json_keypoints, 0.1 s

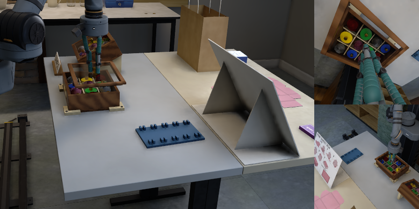R 438 206 919, 1 1 -100, 98 -18 1, 21. Base. Camera 231 -1197 1435, 28 86 -42, 96 -29 5
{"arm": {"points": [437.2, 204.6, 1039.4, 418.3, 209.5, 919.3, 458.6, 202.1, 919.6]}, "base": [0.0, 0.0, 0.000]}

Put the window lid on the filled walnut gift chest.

{"arm": {"points": [416.7, 200.4, 1039.4, 407.1, 202.4, 919.4, 426.7, 198.6, 919.5]}}
